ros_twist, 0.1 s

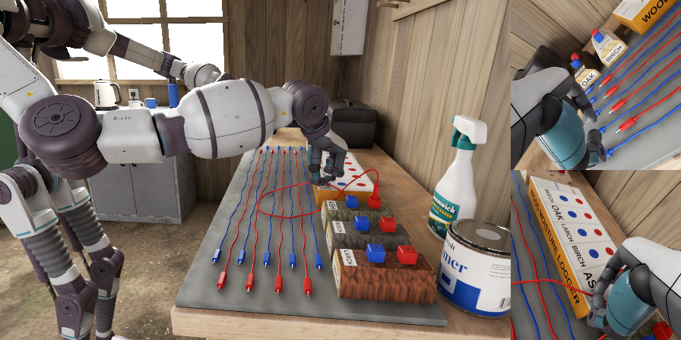R 854 -137 77, -1 -1 -100, 76 65 -1, 0, tips 24 49 134, 28 66 136, 9 56 78. L 641 390 78, 9 25 -96, -100 0 -9, 3, tips 24 -41 133, 27 -76 136, 8 -54 93. Base. Camera 741 -882 377, -9 94 -33, 100 9 0

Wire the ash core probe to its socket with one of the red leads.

right_twist: {linear: {x: -0.015, y: 0.023, z: 0.111}, angular: {x: 0.00, y: 0.00, z: 0.00}}
right_gripper: {position: 0.000}
right_thumb: {thumb_x: 0.000, thumb_y: 0.000, thumb_z: 0.000}
right_index: {index_x: 0.000, index_y: 0.000, index_z: 0.000}
right_middle: {middle_x: 0.000, middle_y: 0.000, middle_z: 0.000}
left_twist: {linear: {x: 0.000, y: 0.000, z: 0.000}, angular: {x: 0.00, y: 0.00, z: 0.00}}
left_gripper: {position: 0.003}
left_thumb: {thumb_x: 0.000, thumb_y: 0.000, thumb_z: 0.000}
left_index: {index_x: 0.000, index_y: 0.000, index_z: 0.000}
left_middle: {middle_x: 0.000, middle_y: 0.000, middle_z: 0.000}
cmd_vel: {linear: {x: 0.000, y: 0.000}, angular: {z: 0.00}}
